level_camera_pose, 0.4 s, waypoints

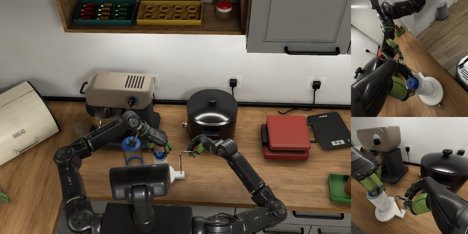R 4 1462 1127, -64 77 -3, -6 -1 100, 10, tips 15 34 125, 23 59 125, 7 59 125, -10 40 67, -21 39 60. L -133 1457 1120, 0 100 1, -100 0 10, 26, tips 15 -27 124, 24 -67 125, 5 -69 126, -11 -43 56, -22 -42 51. Camera 1637, -3 74 67, 100 4 0
R501866532436577497494499600010t500500500i500500500m500500500r500500500l500500500 L467864530500600501400500510026t500500500i500500500m500500500r500500500l500500500

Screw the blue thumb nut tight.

L467864530500600500415500552011t502478493i499509498m500512495l501500501
